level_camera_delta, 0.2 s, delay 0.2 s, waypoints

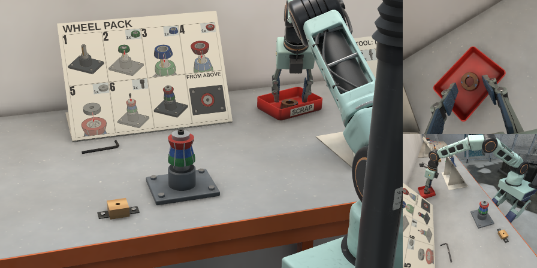R 237 682 1693, 2 91 42, 100 -1 -4, 63. Camera 734, 0 43 90, 100 1 0

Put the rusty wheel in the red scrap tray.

R503430459
